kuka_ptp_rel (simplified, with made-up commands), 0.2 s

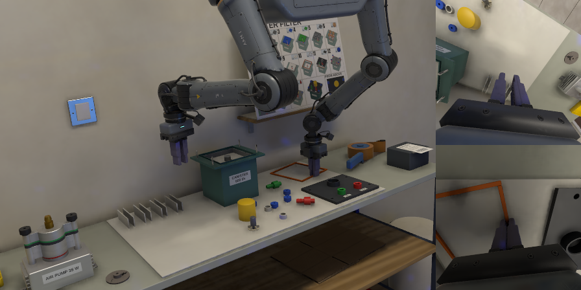R joints -3 20 -17 65 -30 -51 -57, 318 -299 19, 0 0 -100, -98 -19 0, 6. L joints -30 -9 15 123 -4 -91 1, 245 305 238, 1 0 -100, -26 97 0, 16. Torso joints 733. Base. Camera -977 865 651, 84 -48 -27, -52 -85 -9

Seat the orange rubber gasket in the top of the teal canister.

R: PTP_REL {A1 -2.92, A2 0.45, A3 2.67, A4 7.76, A5 -4.08, A6 -4.68, A7 3.29}
R: GRIP(0.0)
